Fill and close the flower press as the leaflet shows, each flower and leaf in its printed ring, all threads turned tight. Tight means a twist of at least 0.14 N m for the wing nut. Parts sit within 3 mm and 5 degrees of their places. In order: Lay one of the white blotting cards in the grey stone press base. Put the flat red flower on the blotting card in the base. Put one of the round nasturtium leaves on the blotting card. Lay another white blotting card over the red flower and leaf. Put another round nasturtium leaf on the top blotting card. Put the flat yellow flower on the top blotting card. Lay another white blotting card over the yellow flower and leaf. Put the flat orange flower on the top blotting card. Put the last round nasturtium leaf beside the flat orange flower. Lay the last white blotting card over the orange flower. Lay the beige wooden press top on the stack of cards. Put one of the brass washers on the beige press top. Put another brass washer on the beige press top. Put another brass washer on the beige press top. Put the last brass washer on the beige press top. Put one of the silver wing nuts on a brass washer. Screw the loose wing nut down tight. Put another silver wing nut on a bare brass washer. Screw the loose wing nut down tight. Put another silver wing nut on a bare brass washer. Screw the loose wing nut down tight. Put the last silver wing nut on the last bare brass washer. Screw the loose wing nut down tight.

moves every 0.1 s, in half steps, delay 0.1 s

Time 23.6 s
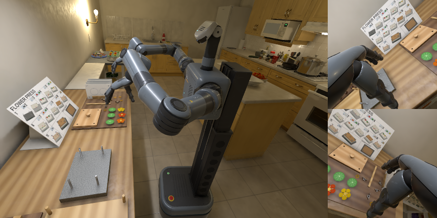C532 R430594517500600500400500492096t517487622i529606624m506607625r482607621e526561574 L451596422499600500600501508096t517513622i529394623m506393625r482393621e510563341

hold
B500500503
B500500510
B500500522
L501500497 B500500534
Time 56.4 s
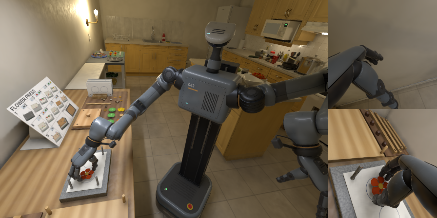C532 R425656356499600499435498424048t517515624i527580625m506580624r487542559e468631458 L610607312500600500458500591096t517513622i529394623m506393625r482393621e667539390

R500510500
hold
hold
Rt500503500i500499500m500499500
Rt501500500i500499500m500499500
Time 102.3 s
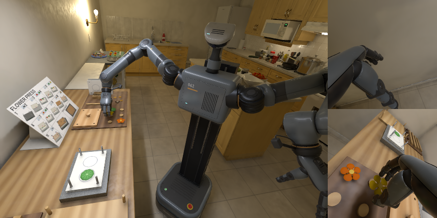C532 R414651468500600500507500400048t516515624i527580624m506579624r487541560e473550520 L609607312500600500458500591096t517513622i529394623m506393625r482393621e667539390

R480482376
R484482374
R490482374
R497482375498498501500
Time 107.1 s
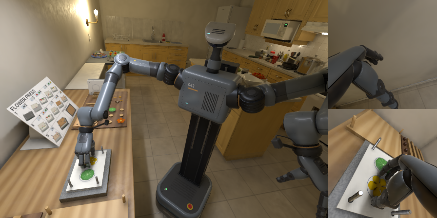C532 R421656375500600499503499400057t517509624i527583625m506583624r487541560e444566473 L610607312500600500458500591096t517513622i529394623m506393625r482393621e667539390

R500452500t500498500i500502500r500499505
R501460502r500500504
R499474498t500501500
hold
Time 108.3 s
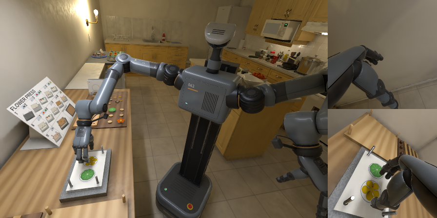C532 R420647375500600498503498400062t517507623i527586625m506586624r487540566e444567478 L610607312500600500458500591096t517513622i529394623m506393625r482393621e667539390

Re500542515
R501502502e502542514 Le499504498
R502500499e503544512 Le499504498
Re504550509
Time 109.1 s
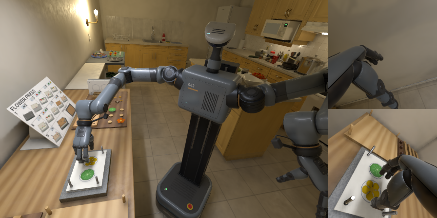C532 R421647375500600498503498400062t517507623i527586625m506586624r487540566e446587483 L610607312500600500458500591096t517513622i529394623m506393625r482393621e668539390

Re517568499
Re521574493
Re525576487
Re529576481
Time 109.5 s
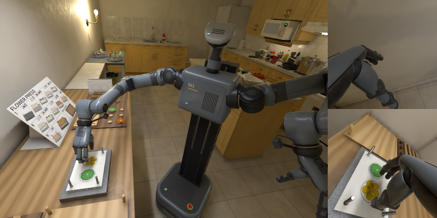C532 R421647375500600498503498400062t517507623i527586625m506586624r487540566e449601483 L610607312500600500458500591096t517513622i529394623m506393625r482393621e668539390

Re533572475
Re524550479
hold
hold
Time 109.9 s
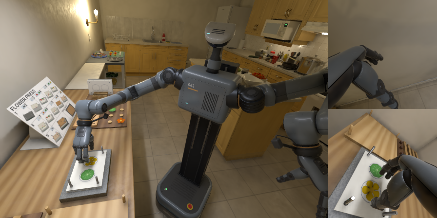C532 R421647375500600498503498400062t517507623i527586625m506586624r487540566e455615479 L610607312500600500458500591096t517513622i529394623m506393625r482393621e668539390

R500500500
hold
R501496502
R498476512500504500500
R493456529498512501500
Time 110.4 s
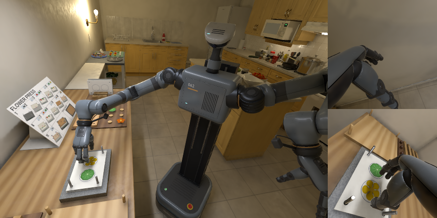C532 R421647375500600498503498400062t517507623i527586625m506586624r487540566e455615479 L610607312500600500458500591096t517513622i529394623m506393625r482393621e668539390

R482462566496530502500
R473478600494546500500
R468488620492554501500e549510607
R467490622493554503500
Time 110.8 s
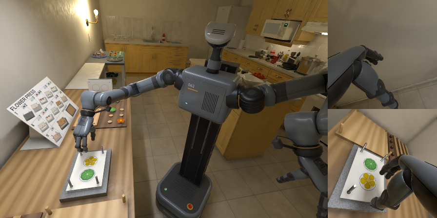C532 R417640387499600496483495402062t517507623i527586625m506586624r487540566e458614492 L610607312500600500458500591096t517513622i529394623m506393625r482393621e668539390

R468492620494554502500
R467492618494556502500
R467492618495556504500
R466490621495556504500
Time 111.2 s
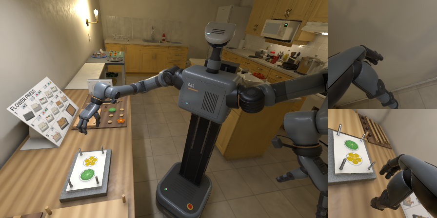C532 R410638413494599491446489417062t517507623i527586625m506586624r487540566e472617511 L610607312500600500458500591096t517513622i529394623m506393625r482393621e668539390

R467490622496556506500
R466492621498556505500
R468494620498556505500
R467494618499556507500
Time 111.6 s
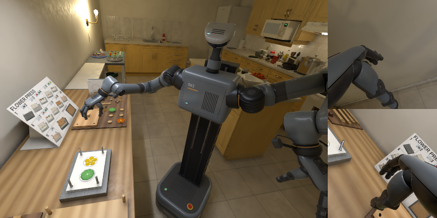C532 R403635439486599491417484446062t517507623i527586625m506586624r487540566e486621521 L610607312500600500458500591096t517513622i529394623m506393625r482393621e668539390

R468492620500556506500
R466492621500556506500
R465492619500556506500
R465494619500556506500
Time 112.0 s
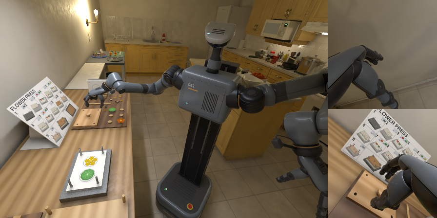C532 R396633464479598496404479483062t517507623i527586625m506586624r487540566e496624523 L610607312500600500458500591096t517513622i529394623m506393625r482393621e668539390

R467494618501556508500
R467494618503556507500
R465494619505556507500e488502492
R465492617505556507500e477496492
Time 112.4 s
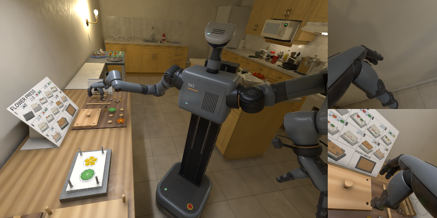C532 R388631490474596506406473523062t517507623i527586625m506586624r487540566e498627521 L610607312500600500458500591096t517513622i529394623m506393625r482393621e668539390

R465492617505556507500e470494491
R465494617505556507500e463492490
R465494617505556507500e456486488
R465492617507556506500e448480485
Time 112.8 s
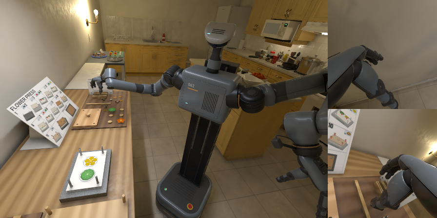C532 R381629516475595519424468557062t517507623i527586625m506586624r487540566e492625520 L610607312500600500458500591096t517513622i529394623m506393625r482393621e668539390

R463492618508556503500e439472484
R462494616508556503500e433464480
R464494615508554503500e430456477
R467496607508552503500e427448472
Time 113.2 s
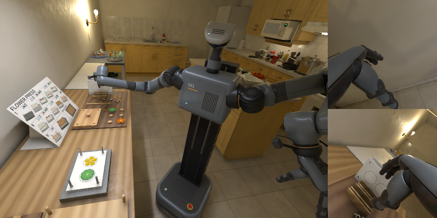C532 R373627541482593532455464581062t517507623i527586625m506586624r487540566e479619517 L610607312500600500458500591096t517513622i529394623m506393625r482393621e668539390

R476504582506540504500
R483512553503526503500
R494512526503512501500
R499506507
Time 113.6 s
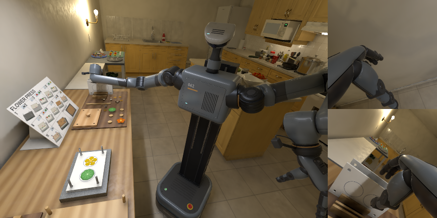C532 R368627560491592539481460590062t517507623i527586625m506586624r487540566e467610511 L609607312500600500458500591096t517513622i529394623m506393625r482393621e668540390

hold
hold
hold
hold
hold
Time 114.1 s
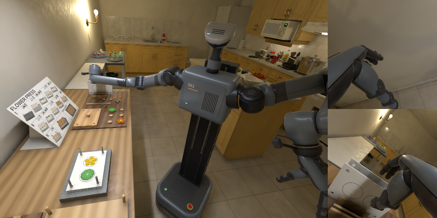C532 R368628561491591540482460590062t517507623i527586625m506586624r487540566e466610511 L610607312500600500458500591096t517513622i529394623m506393625r482393621e668540390

R500502500
hold
R500500500
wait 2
Rt500517500i500499500m500499500
Rt498520501
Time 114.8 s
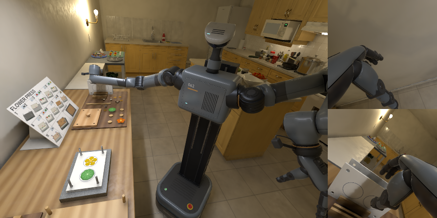C532 R368628561491591540482460590062t517507623i527586625m506586624r487540566e466610511 L610607312500600500458500591096t517513622i529394623m506393625r482393621e668540390

Rt500528497
Rt502527495
Rt504526493
Rt504520494
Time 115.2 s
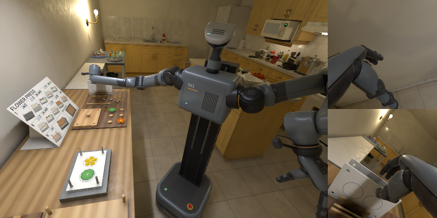C532 R368628561491591540482460590031t517537622i527585625m506585624r487540566e466610511 L610607312500600500458500591096t517513622i529394623m506393625r482393621e668540390

hold
hold
hold
R497514508
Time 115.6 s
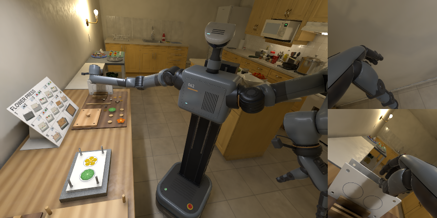C532 R368628561491591540482460590012t521556616i527585625m506585624r487540566e466610511 L610607312500600500458500591096t517513622i529394623m506393625r482393621e668540390

R493528514500502500500
R494536511
R496536506
R500534504
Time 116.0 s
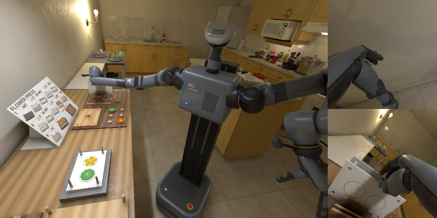C532 R367633563492591540483460590011t521557616i527585625m506585624r487540566e465610509 L610607312500600500458500591096t517513622i529394623m506393625r482393621e668540390

R500526504
R502514504
hold
hold
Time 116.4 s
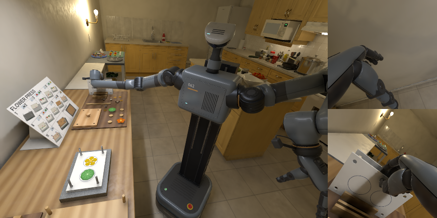C532 R367639563492591540483460590011t521557616i527585625m506585624r487540566e465611508 L610607312500600500458500591096t517513622i529394623m506393625r482393621e668540390

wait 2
Ri499490501m500491501
Ri499494502m500492502
Ri499494502m500491501
Ri499492501m500490500
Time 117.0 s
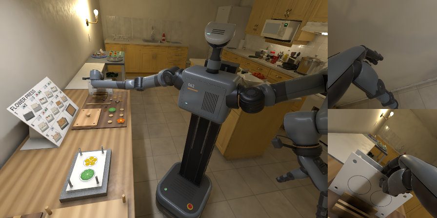C532 R367639564492591540483460590005t521557616i526579626m506578626r487540566e465611508 L610607312500600500458500591096t517513622i529394623m506393625r482393621e668540390

Ri499489500m500489499
Ri499488499m500489499
Rt500501499i499486497m500489497
Rt501503498i499486497m500487496
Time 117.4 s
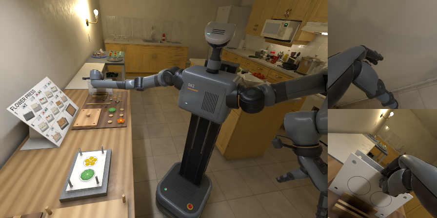C532 R367638563492591540483459590000t521555617i526570627m506569626r487540566e465611508 L610607312500600500458500591096t517513622i529394623m506393625r482393621e668539390

Rt501507496i499486496m500488495
Rt502510494i499486496
Rt502514492
Rt503517491
R500500500
R498480501
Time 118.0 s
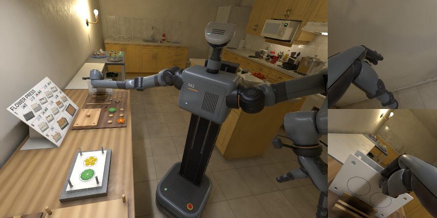C532 R367638563492591540483459590000t521554617i525566626m506566626r487540566e465611508 L610607312500600500458500591096t517513622i529394623m506393625r482393621e668540390

R499458503
R500438500
R503434497500498500500
R507436482497488497500
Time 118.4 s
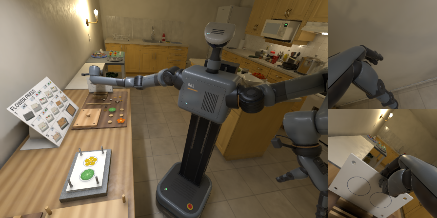C532 R366629564491591539483460590000t521554617i525567626m506566625r487540566e464609509 L609607312500600500458500591096t517513622i529394623m506393625r482393621e668540390

R513448464491474495500
R521470446486460493500e550528536
R527492435484450492500e558536534
R530500427484446492500
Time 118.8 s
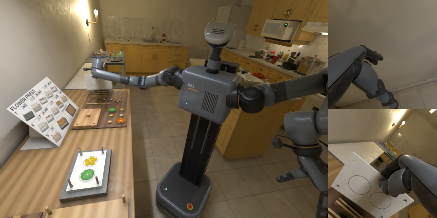C532 R370620554487594530461467586000t521555617i525567626m506566625r487540566e470611515 L610607312500600500458500591096t517513622i529394623m506393625r482393621e668539390

R529504425483444490500
R528504423484444487500
R528506421484444487500
R526506422485444485500
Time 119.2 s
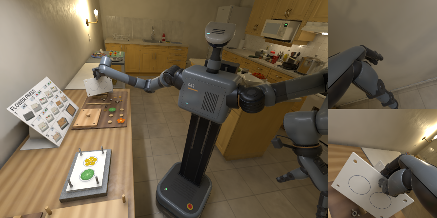C532 R376621538485598514427480566000t521555617i525567626m506566625r487540566e481619519 L610607312500600500458500591096t517513622i529394623m506393625r482393621e667539390

R526506422487442484500e517504510
R525506420488442481500
R525506420490444480500
R522506419491444480500
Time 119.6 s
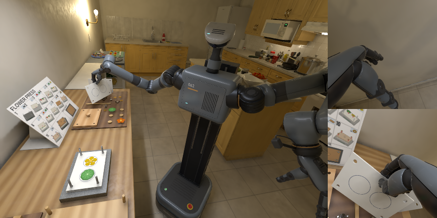C532 R382622520494600501405494531000t521555617i525567626m506566625r487540566e486621521 L610607312500600500458500591096t517513622i529394623m506393625r482393621e667539390

R524506418493442479500
R524506418495442478500
R523506416496444480500
R523506416500444478500
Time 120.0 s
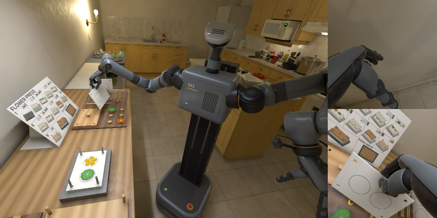C532 R388623503509600499401509490000t521555617i525567626m506566625r487540566e484619520 L610607312500600500458500591096t517513622i529394623m506393625r482393621e668539390

R523506415502442480500
R524506414504442479500
R525506416505444481500
R525506416507444482500e464460498
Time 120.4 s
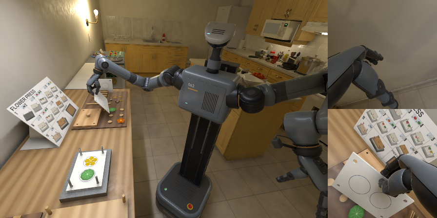C532 R393624486522597509416524451000t521555617i525567626m506566625r487540566e477615519 L610607312500600500458500591096t517513622i529394623m506393625r482393621e668539390

R526506413510444483500e464446502
R527506415513444484500e461438499
R527506415513444486500e457438490
R529508414514446487500e456448477
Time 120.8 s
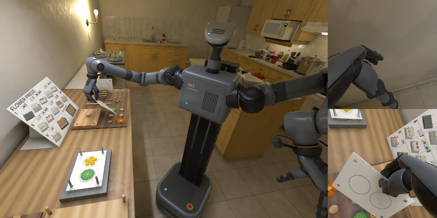C532 R399626468526592529447538424000t521555617i525567626m506566625r487540566e470605518 L610607312500600500458500591096t517513622i529394623m506393625r482393621e668539390

R528506412515446489500e455454465
R530506411516444491500e455438465
R531506413517444493500e454436457
R532506417517444495500
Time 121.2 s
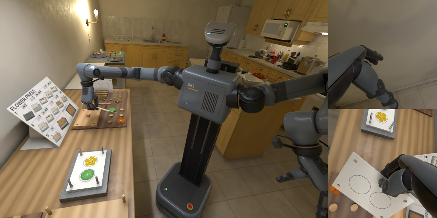C532 R405627450516585549485552416000t521555617i525567626m506566625r487540566e460593512 L610607312500600500458500591096t517513622i529394623m506393625r482393621e668539390

R532506417518444497500
R532506417517444499500e465490432
R532506417518446501500e468492429
R534508416517446504500e472492427
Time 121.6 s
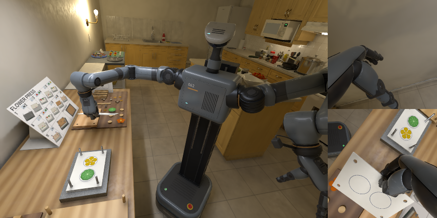C532 R412628433494577564520563425000t521555617i525567626m506566625r487540566e451586498 L610607312500600500458500591096t517513622i529394623m506393625r482393621e668539390

R535508418518444506500e475490424
R536506420516444508500e479482429
R535506423515444511500e484486431
R535506423515444511500e489492427
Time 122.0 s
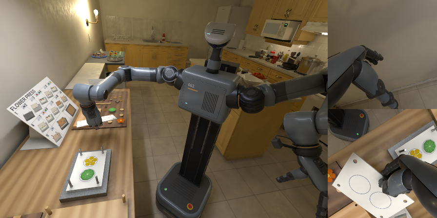C532 R418629416463567565543574448000t521555617i525567626m506566625r487540566e445584482 L610607312500600500458500591096t517513622i529394623m506393625r482393621e668540390

R535508423514444512500e493494431
R535508424513444514500e495490432
R535508424511444517500e500498437
R534506425510442518500e504510442
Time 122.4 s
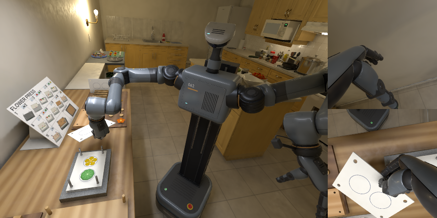C532 R424631399433555550551583477000t521555617i525567626m506566625r487540566e443582467 L610607312500600500458500591096t517513622i529394623m506393625r482393621e668539390

R534508427508442518500e506514448
R533508428506444519500e507508454
R531508429503444518500e507508460
R531508430503444518500
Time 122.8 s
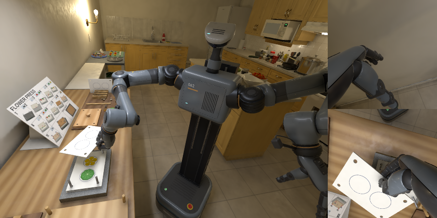C532 R430632382411542519543590502000t521555617i525567626m506566625r487540566e444584455 L610607312500600500458500591096t517513622i529394623m506393625r482393621e668539390

R529510436503448518500
R521516452504462514500
R512522471501476508500
R505516487500488504500
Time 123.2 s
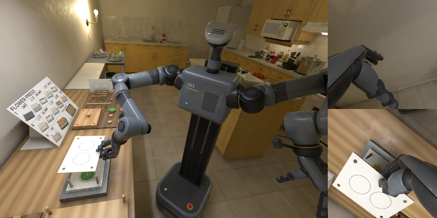C532 R435634368406532490530594517000t521555617i525567626m506566625r487540566e446586448 L610607312500600500458500591096t517513622i529394623m506393625r482393621e668539390

R501506497
hold
hold
hold
hold
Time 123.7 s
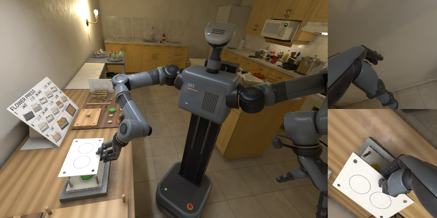C532 R435636367406530487528594518000t521555617i525567626m506566625r487540566e447587448 L610607312500600500458500591096t517513622i529394623m506393625r482393621e668539390

hold
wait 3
R503514501500498496500
R507530501499496492500
R505536502
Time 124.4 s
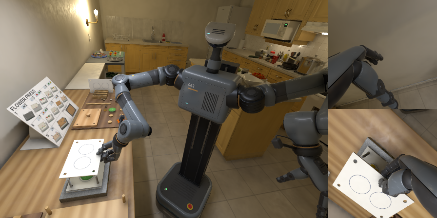C532 R436638367406532486530594518000t521555617i525567626m506566625r487540566e446587448 L610607312500600500458500591096t517513622i529394623m506393625r482393621e668539390

R503532501498498496500
R502524499
R503516501
hold
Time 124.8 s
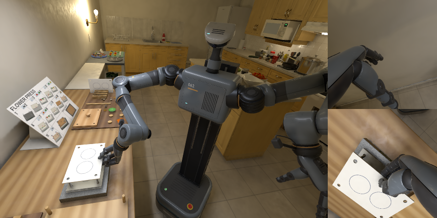C532 R436644367407535485532593517000t521555617i525567626m506566625r487540566e447590449 L610607312500600500458500591096t517513622i529394623m506393625r482393621e668539390

hold
hold
R499514498499502498500
R499528498500502496500
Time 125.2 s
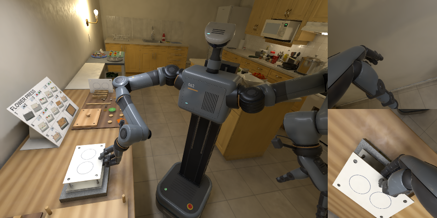C532 R436645367408535485532593517000t521555617i525567626m506566625r487540566e447591449 L610607312500600500458500591096t517513622i529394623m506393625r482393621e668539390

R497530499503500492500
R497522499502500488500
R497514499502500488500
R498510501502500488500
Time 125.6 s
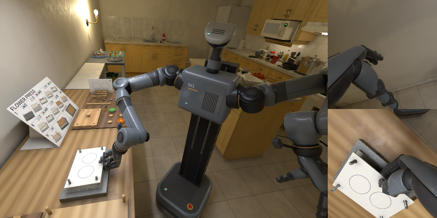C532 R436651367410541486538591518000t521555617i525567626m506566625r487540566e447592448 L610607312500600500458500591096t517513622i529394623m506393625r482393621e668539390

hold
hold
hold
R500500500501500497500t500501499i499492498m500495498
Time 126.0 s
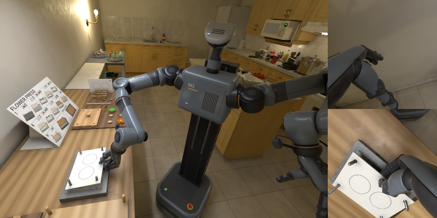C532 R436652367412545486542589519000t521555617i525567626m506566625r487540566e447593449 L610607312500600500458500591096t517513622i529394623m506393625r482393621e668539390

R500500500501500493500t500499500i500499500m500499500
R500498500501502491500i500501500m500501500
R501498502500502489500t500499500i500502500m500502500
R503500501501500487500i500502500m500503500
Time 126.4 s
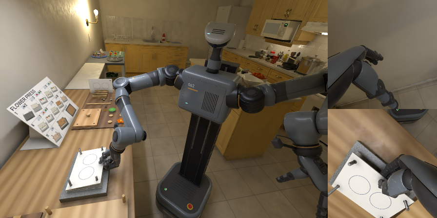C532 R436652367414549487546587519000t521553617i525569626m506567626r487540566e447592449 L610607312500600500458500591096t517513622i529394623m506393625r482393621e668539390

R503502501501500482500t500498500i500502499m500503499
R503500501500502480500t498485503i500502499m500505499
R503500501501502478500t497482505i500499499
R503500501501502476500t497483505i500497500m500501500
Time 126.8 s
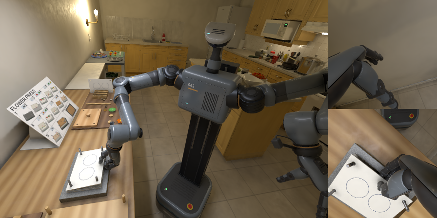C532 R437652367421560488558580519011t520544619i526571626m506571625r487540566e447592450 L610607312500600500458500591096t517513622i529394623m506393625r482393621e668539390

R501500502501502476500t498489503i500497499
R502500504500502474500t499493501i500498499
R501502502502502473500m500498500
R501502502502502473500i500499500m500496500
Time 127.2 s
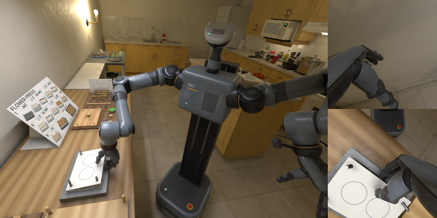C532 R438653368434574489572567519024t517529623i525568625m506571625r487540566e446591452 L610607312500600500458500591096t517513622i529394623m506393625r482393621e668539390

R503502501501502471500m500495500
R501502502501502471500
R501504502502502473500
R498504501501500476500i500499500
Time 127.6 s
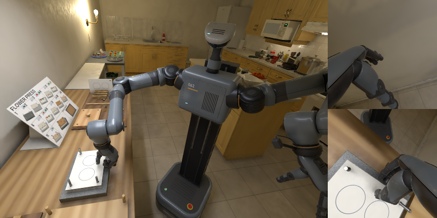C532 R439654368450586490584551518022t517528623i525567625m506566625r487540566e446592452 L610607312500600500458500591096t517513622i529394623m506393625r482393621e668539390

R498502501500500480500
Ri500499500
R500500500501502497500
hold
